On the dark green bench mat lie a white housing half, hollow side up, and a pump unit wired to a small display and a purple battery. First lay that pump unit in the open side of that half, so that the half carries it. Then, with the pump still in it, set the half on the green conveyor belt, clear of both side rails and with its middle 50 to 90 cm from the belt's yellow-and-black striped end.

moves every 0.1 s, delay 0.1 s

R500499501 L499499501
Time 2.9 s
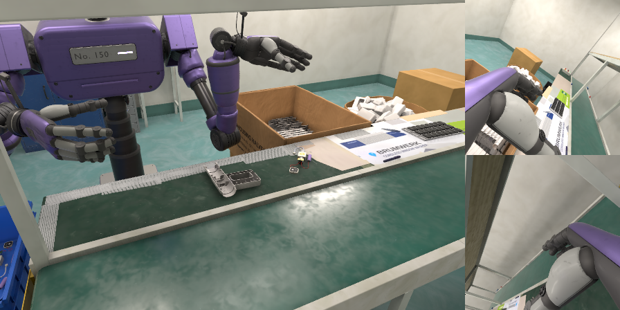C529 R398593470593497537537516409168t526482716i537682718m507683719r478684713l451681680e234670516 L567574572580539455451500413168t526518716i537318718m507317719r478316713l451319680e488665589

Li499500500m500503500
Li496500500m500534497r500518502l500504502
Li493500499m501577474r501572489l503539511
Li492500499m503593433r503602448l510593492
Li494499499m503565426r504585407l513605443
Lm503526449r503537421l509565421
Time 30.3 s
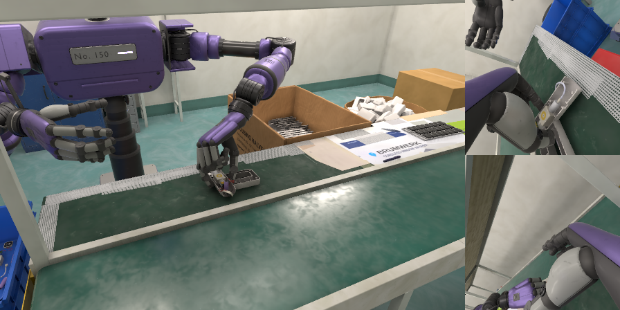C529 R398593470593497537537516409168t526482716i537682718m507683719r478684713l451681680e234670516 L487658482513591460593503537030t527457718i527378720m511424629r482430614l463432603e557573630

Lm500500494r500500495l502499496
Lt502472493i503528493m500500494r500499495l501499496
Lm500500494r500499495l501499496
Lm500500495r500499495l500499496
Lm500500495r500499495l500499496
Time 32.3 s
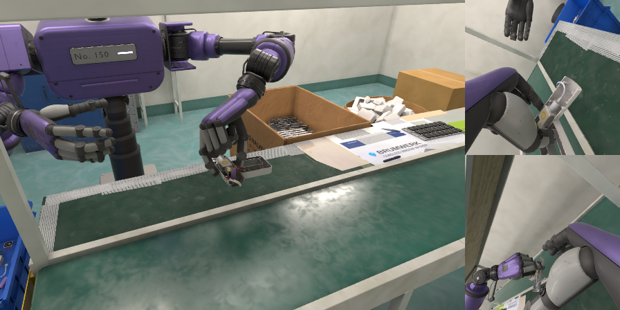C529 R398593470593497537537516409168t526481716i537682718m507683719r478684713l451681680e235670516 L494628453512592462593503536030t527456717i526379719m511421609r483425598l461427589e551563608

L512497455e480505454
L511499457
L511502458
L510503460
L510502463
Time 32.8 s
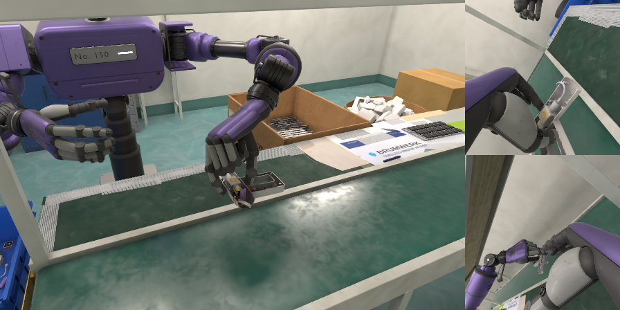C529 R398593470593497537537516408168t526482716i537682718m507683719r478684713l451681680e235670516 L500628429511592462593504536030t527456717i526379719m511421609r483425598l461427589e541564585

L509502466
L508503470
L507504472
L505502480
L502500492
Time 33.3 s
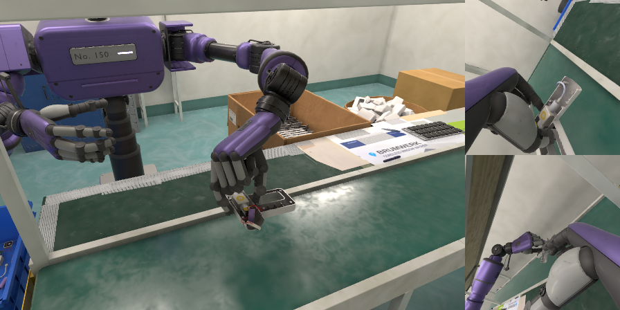C529 R398593469593497537537516409168t526481716i537682718m507683719r478684713l451681680e235670516 L504630410511592462593504536030t526456717i526379719m511421609r483425598l461427589e529566567

hold
hold
hold
hold
hold
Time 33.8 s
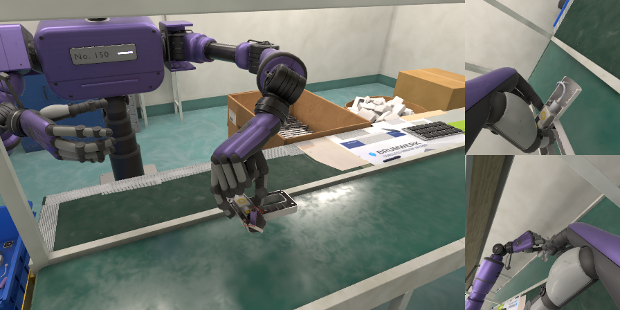C529 R398593470593497537537516409168t526482716i537682718m507683719r478684713l451681680e235670516 L505630409513591460593503537030t527456717i526379719m511421609r483425598l461427589e528566566

hold
hold
hold
L508511501
L516525502
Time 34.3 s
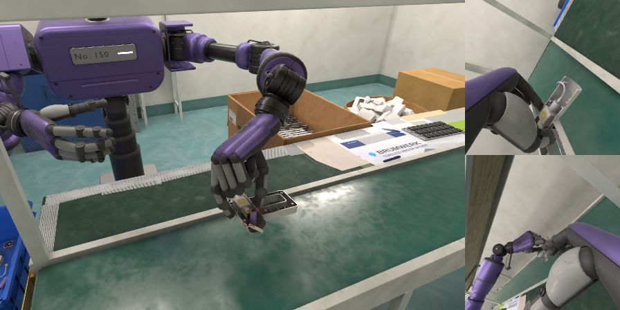C529 R398593470593497537537516409168t526482716i537682718m507683719r478684713l451681680e235670516 L505631409513591460593503537030t527456717i526379719m511421609r483425598l461427589e528566567

L521536503
L521537503
L519531503
L518525503
L519521504
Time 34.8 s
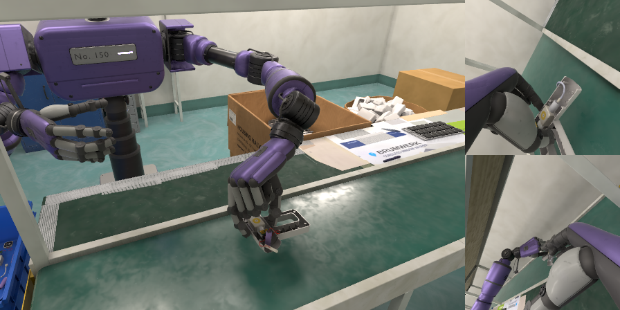C529 R398593470593497537537516409168t526481716i537682718m507683719r478684713l451681680e235670516 L516649410512591460593504536030t527456717i526379719m511421609r483425598l461427589e528576566

L520518504
L519514504
L518511503
L515508503
L512506504
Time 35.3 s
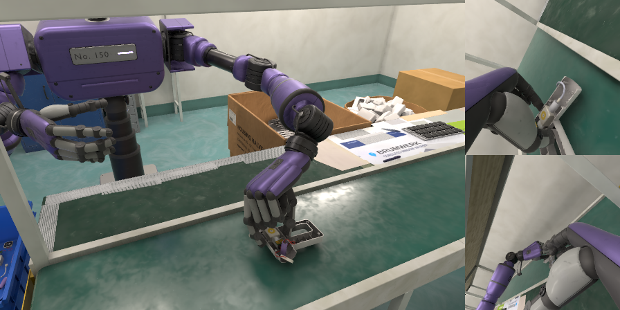C529 R398593470593497537537516409168t526481716i537682718m507683719r478684713l451681680e235670516 L527658410512591460593504536030t527456717i526379719m511421609r483425598l461427589e525581564

L509505503
L506504502
L502502502
hold
hold
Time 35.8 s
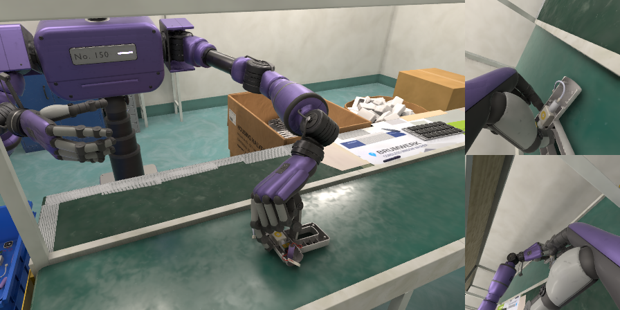C529 R398593470593497537537516409168t526481716i537682718m507683719r478684713l451681680e235670516 L531661411512591460593504536030t526456717i526379719m511421609r483425598l461427589e523583562

L499498503500500499500
Lt502478495i503521495
Lt501493499i501507499
L499497503t500501500i500499500
L499496503t500502500i500498500
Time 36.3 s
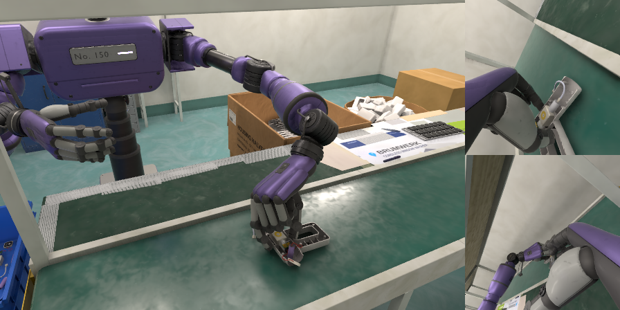C529 R398593470593497537537516409168t526481716i537682718m507683719r478684713l451681680e235670516 L531661411513591460593503536031t527457718i527378719m511421609r483425598l461427589e524583563

L499495504t500503500i500497500
L498490506t500504500i500497500
L497484508t500513500i500488500m500502509r500503507l501503506
L496477510t500511500i500490500m500501510r500502506l501502505
L496472513m500501510r500503512l501503510
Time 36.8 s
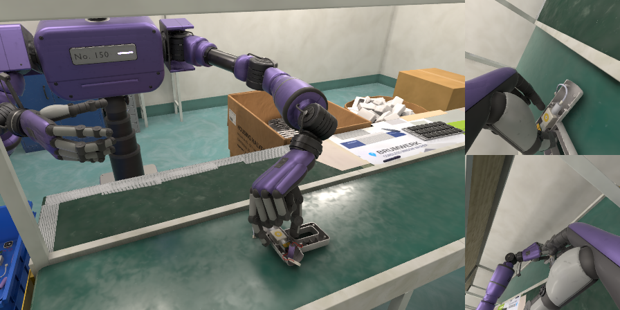C529 R398593470593497537537516409168t526481716i537682718m507683719r478684713l451681680e235670516 L531657413514591460593502537045t527467718i526368720m511423615r483427602l462429592e527581566

L494468516m500500510l501501506
L493467521m500501509r499500506l500500505
L490469528m500501507r500500504l501500503
L487472534r500500504l501500503e513491519
L484477540m500500502e515492525
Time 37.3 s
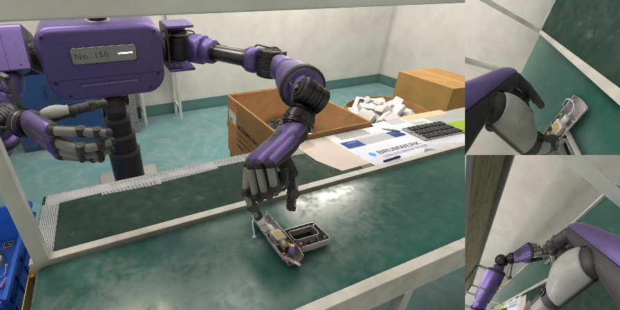C529 R398593470593497537537516409168t526481716i537682718m507683719r478684713l451681680e234670516 L527641424515590460593501537051t526472718i526365719m511424629r483428613l462431601e538574580

L483479543r500501502l500501502
L483482543
L486484538l501501502
L491491523l501500501
L497497508
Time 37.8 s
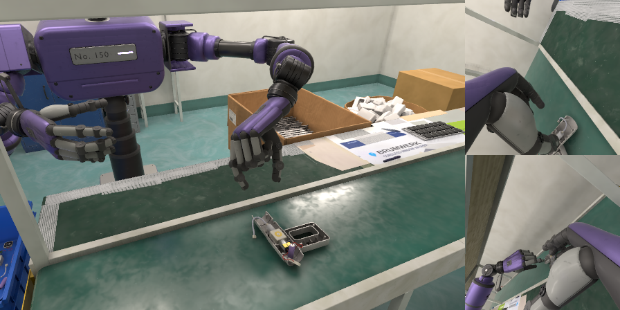C529 R398592470593497538538516409168t526482716i537682718m507683719r478684713l451681680e234670516 L518631445515589458593502538051t527472718i526365719m511424630r483429616l463432604e550567603

L501501500
hold
hold
hold
hold
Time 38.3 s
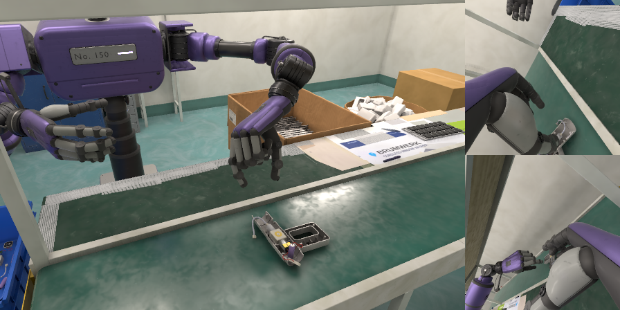C529 R398592470593497537537516409168t526481716i537682718m507683719r478684713l451681680e235670516 L518631446513591460593503536051t527472718i526365719m511424630r483429616l463432604e550568603

L500498500
hold
L499498501
hold
hold
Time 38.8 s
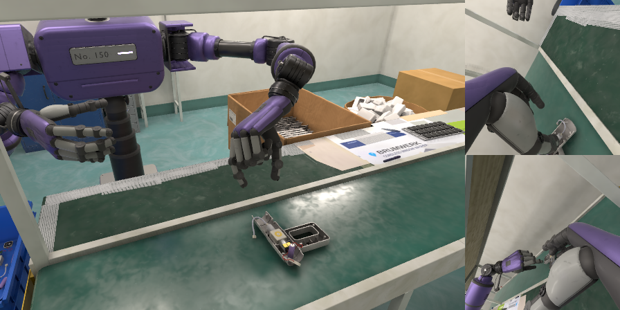C529 R398593470593497537537516409168t526481716i537682718m507683719r478684713l451681680e235670516 L518631445513591460593503537051t527472718i526365719m511424630r483429616l463432604e550567603

hold
hold
hold
hold
hold
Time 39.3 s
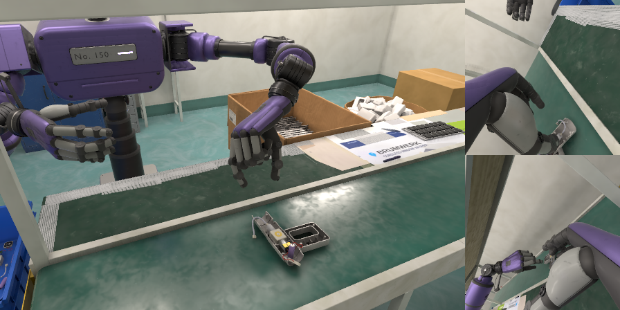C529 R398593470593497537537516409168t526481716i537682718m507683719r478684713l451681680e235670516 L518631445513591460593503537051t527472718i526365719m511424630r483429616l463432604e550567603

done
